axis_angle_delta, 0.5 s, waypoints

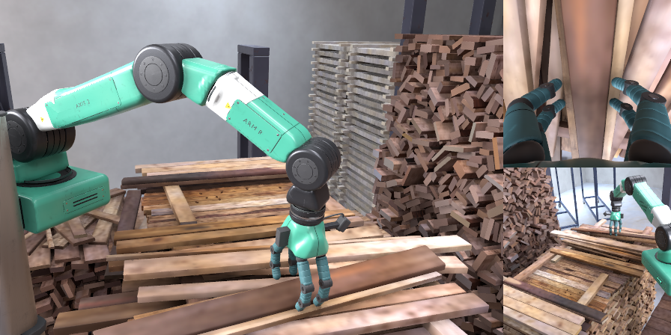R 134 -606 86, 8 11 -99, -57 -81 -14, 74, tips 18 -45 147, 18 45 146, -18 44 146, -18 -45 146. Camera -522 -881 542, 83 47 -31, 50 -86 2

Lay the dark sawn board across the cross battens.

position: 0.0 0.0 -0.2; rotation: 0.79 -0.62 -0.01 0.2; gripper: 4.2; thumb: 0.0 1.5 0.0; index: 0.0 -0.9 0.0; middle: 0.0 -1.4 0.0; ring: 0.0 1.4 0.0
